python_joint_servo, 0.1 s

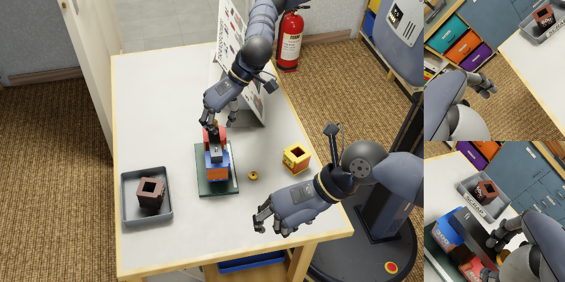R joints 54 23 -71 102 28 -78 56, 540 -6 152, 0 0 -100, 97 26 0, 30, tips 15 25 124, 23 69 125, 7 71 125, -10 40 66, -21 39 60. L joints 46 79 -60 124 49 -56 50, 473 328 201, 0 0 -100, -100 7 0, 81, tips 15 1 124, 24 -94 125, 6 -95 126, -10 -40 66, -21 -39 60. Torso joints 805. Base. Camera 665 689 888, -9 -66 -75, -99 17 -3
right.servo_j([0.942, 0.394, -1.235, 1.779, 0.483, -1.368, 0.985])
right.gripper.move(0.030)
right.move_thumb(0.015, 0.025, 0.124)
right.move_index(0.023, 0.069, 0.125)
right.move_middle(0.007, 0.071, 0.125)
right.move_ring(-0.010, 0.040, 0.066)
right.move_little(-0.021, 0.039, 0.060)
left.servo_j([0.804, 1.384, -1.045, 2.169, 0.849, -0.985, 0.868])
left.gripper.move(0.081)
left.move_thumb(0.015, 0.001, 0.124)
left.move_index(0.024, -0.094, 0.125)
left.move_middle(0.006, -0.095, 0.126)
left.move_ring(-0.010, -0.040, 0.066)
left.move_little(-0.021, -0.039, 0.060)
torso.move(0.805)
base.move(0.000, 0.000, 0.000)

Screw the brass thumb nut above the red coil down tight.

right.servo_j([0.945, 0.430, -1.216, 1.767, 0.507, -1.336, 0.951])
right.gripper.move(0.031)
right.move_thumb(0.014, 0.025, 0.124)
right.move_index(0.023, 0.068, 0.125)
right.move_middle(0.006, 0.072, 0.126)
right.move_little(-0.021, 0.039, 0.059)
left.servo_j([0.804, 1.386, -1.045, 2.171, 0.848, -0.985, 0.870])
left.move_index(0.024, -0.095, 0.125)
left.move_ring(-0.010, -0.041, 0.066)
base.move(0.000, 0.000, -0.001)
